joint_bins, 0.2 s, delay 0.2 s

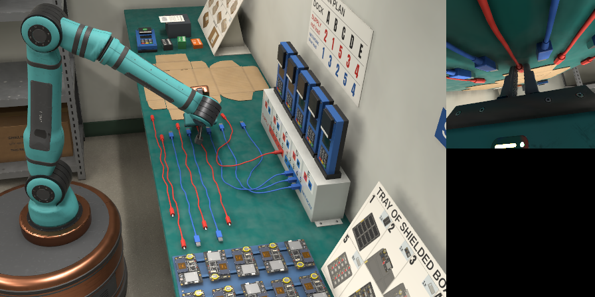R joints 14 3 121 48 78 -124, 603 27 17, 0 75 -67, -100 0 0, 13. Base. Camera 305 -1656 1098, 19 80 -57, 98 -21 3

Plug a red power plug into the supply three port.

129 124 128 130 125 135 0 128 128 128
